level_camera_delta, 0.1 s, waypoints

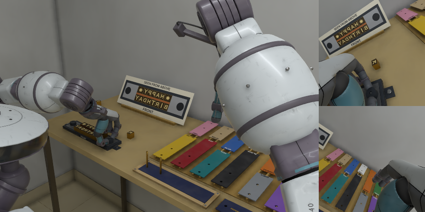R 175 275 670, 0 100 0, 64 0 77, 119, tips 21 -14 152, 30 130 154, 6 130 155. L -182 550 986, 1 100 2, -45 2 -89, 8, tips 25 -38 133, 27 -76 135, 9 -56 79. Base. Camera 562, 0 38 92, 100 -1 0

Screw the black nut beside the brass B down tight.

R500500500t500500500 L501502499499518500492t501484493i503516492m500500500 B500500501
